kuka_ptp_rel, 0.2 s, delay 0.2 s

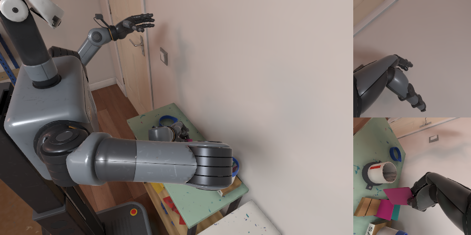R joints 89 46 -126 126 -11 -53 70, 452 16 203, 61 -14 -78, 27 96 3, 0, tips 17 39 123, 24 55 125, 6 54 124, -13 42 57. L joints -31 24 54 137 -96 34 -116, 402 403 568, 83 -55 9, -55 -83 -6, 96, tips 17 13 122, 29 -106 124, 6 -107 125, -18 -107 121. Torso joints 815. Camera 209 -550 951, 24 67 -70, 95 -32 1

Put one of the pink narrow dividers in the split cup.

R: PTP_REL {A1 -0.05, A2 -0.01, A3 1.15, A4 -2.21, A5 -4.67, A6 8.18, A7 -1.59}
L: PTP_REL {A1 0.09, A2 0.27, A3 0.23, A4 -0.04, A5 -0.10, A6 0.13, A7 0.41}
SET_torso({t1 -1.5})
